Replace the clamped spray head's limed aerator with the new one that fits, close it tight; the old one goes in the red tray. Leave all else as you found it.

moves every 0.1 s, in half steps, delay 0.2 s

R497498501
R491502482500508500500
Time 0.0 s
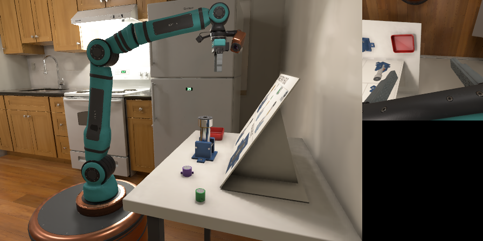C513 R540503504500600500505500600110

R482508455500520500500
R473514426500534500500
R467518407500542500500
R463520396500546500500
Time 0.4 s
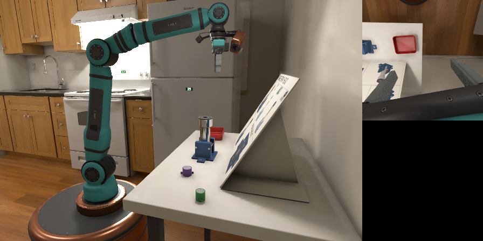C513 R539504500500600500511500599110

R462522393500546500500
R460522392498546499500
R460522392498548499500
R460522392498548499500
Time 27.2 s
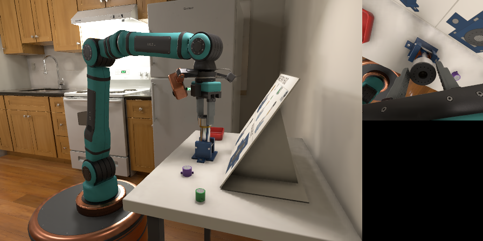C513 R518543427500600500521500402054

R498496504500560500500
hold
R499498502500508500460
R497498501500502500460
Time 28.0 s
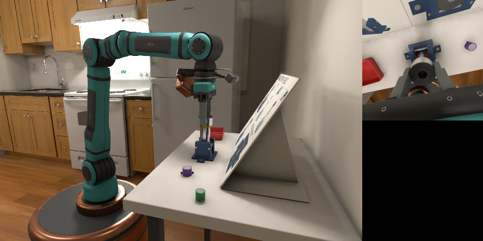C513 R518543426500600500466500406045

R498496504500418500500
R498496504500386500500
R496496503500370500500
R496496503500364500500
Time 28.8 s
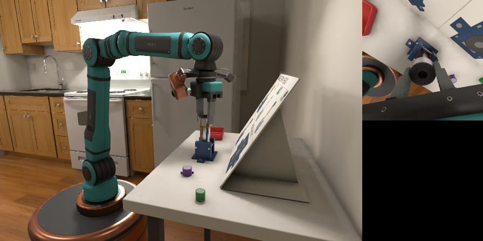C513 R518543426500600500566500425045

R498494504500360500500
R498494504500360500500
R498492504500360500500
R498492504500360500500
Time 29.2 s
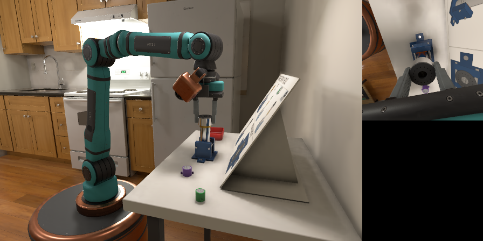C513 R518543426500600500600500491045

R496492503500360500500
R496492503500360500500
R496492503500360500500
R498492504500360500500
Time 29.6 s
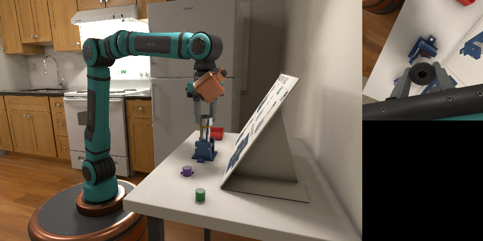C513 R518543426500600500584500554045

R498490504500368500500
R498490504500402500500
hold
hold
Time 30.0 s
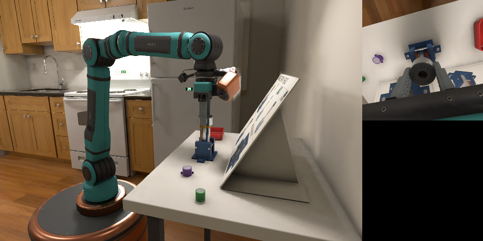C513 R518543426500600500526500597045

hold
hold
hold
R497482501
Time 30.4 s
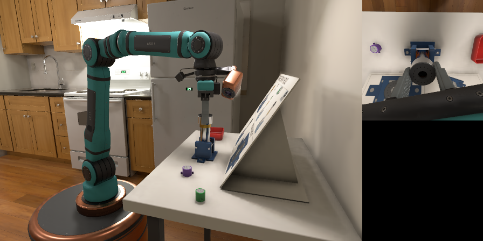C513 R518542427500600500509500600045

R497466501
R497450501
R498448504
R499460502
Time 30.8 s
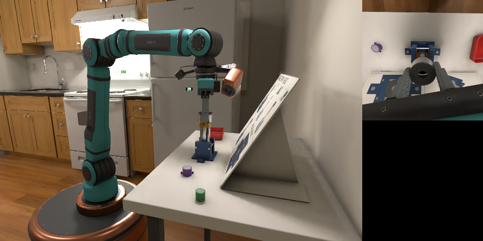C513 R518538426500600500509500600045

R498476504
hold
hold
hold
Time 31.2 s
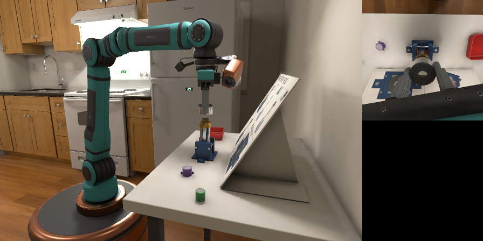C513 R518534427500600500509500600045

hold
R496490529500502500500
R492490561500504500500
R490506596500508500500
R488534613500510500500
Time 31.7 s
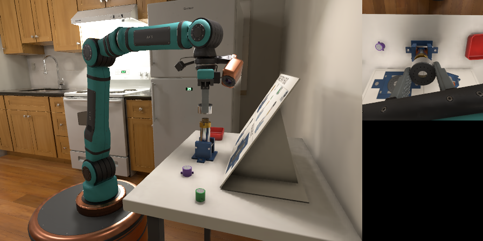C513 R518533430500600500510500599045

R489570611500512500500
R491596598501512498500
R492618577501512498500
R494628555501512498500
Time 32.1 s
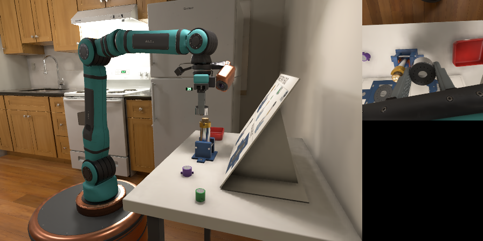C513 R517539445500600500515500599045

R495628536500512500500
R496618521500510500500
R496592512
R496562507
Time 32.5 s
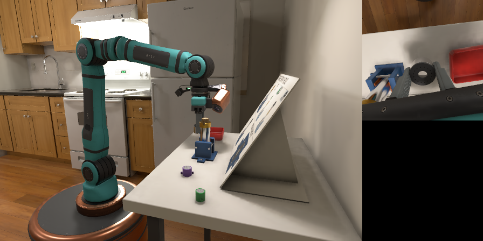C513 R516562453500600500522500597045

R496534503
R497514501500500500517
hold
hold
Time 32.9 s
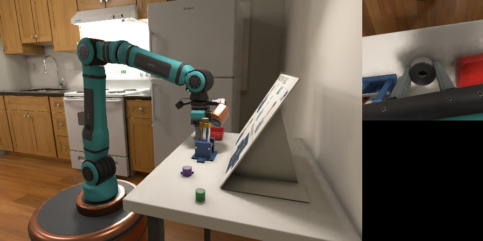C513 R516570454500600500523500597045

hold
hold
hold
hold
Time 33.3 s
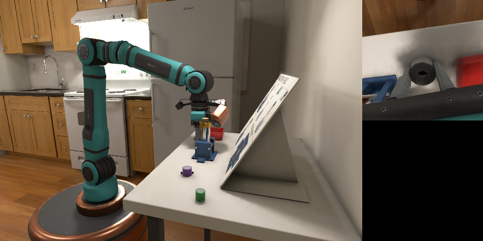C513 R516570454500600500523500597062

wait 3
R498476504
R499454502499502497497
R501426498495506488500
R504410493488512478500
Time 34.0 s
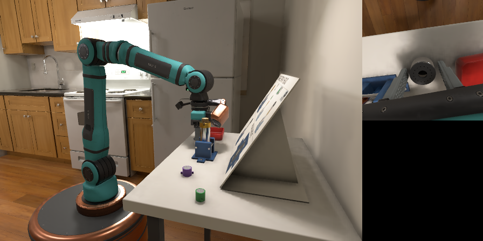C513 R516568454500600500524500597058

R505402487484516470500
R505404478482518464495
R504408466482520460500
R503412454481520459497
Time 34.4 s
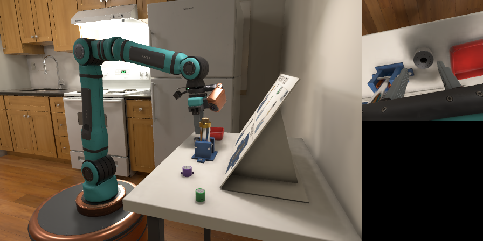C513 R517556452511599494530502596053

R502416443481520459500
R500422433481522459496
R500430426481522459500
R499442423479522458500
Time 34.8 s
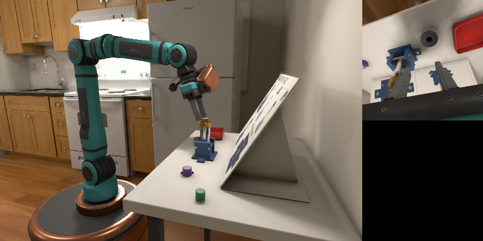C513 R518541443533593481542504591047

R500456426479522458500
R500476433478520460497
R503500445481520461500
R507522459483518467500
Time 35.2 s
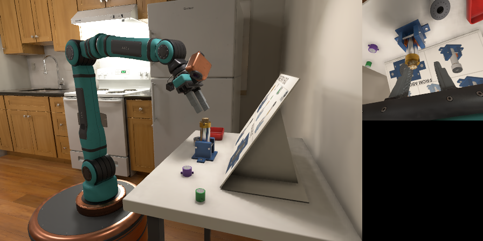C513 R518534433548582469552502585043

R507534472488512476500
R508536484
R504524493
R501514498
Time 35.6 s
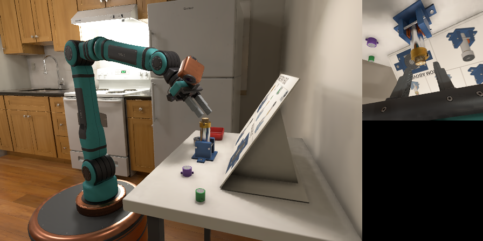C513 R519537426557570458559500581044

hold
R499500502500500500460
R499498502500500500460
R499498502500500500460
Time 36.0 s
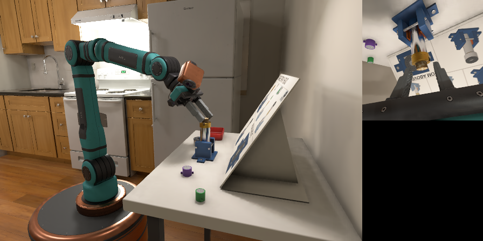C513 R520540425558569457560500580040

hold
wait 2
R497486501
R497474501
R497464501
